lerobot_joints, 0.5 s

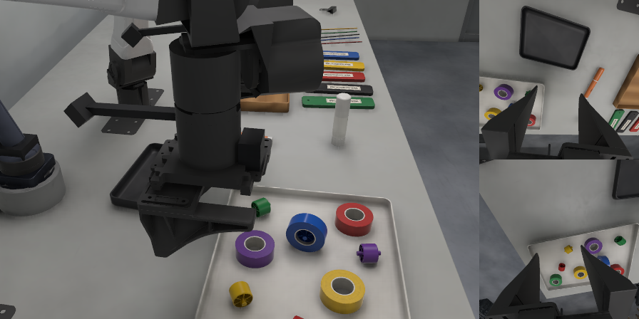R joints 26 7 94 79 90 27, 288 -168 136, 0 -1 -100, 2 100 -1, 75. L joints 42 12 88 81 93 40, 261 90 134, 2 4 -100, 4 100 5, 75. Camera 418 -519 464, -14 81 -56, 99 16 0
{"right_j1.pos": 26.0, "right_j2.pos": 6.5, "right_j3.pos": 94.3, "right_j4.pos": 79.1, "right_j5.pos": 90.4, "right_j6.pos": 26.9, "right_grip.pos": 100, "left_j1.pos": 42.4, "left_j2.pos": 12.1, "left_j3.pos": 88.0, "left_j4.pos": 80.6, "left_j5.pos": 92.8, "left_j6.pos": 40.2, "left_grip.pos": 100}

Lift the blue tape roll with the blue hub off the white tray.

{"right_j1.pos": 26.3, "right_j2.pos": 6.5, "right_j3.pos": 95.3, "right_j4.pos": 73.0, "right_j5.pos": 88.9, "right_j6.pos": 17.4, "right_grip.pos": 100, "left_j1.pos": 41.7, "left_j2.pos": 5.2, "left_j3.pos": 94.7, "left_j4.pos": 71.3, "left_j5.pos": 92.6, "left_j6.pos": 32.6, "left_grip.pos": 100}
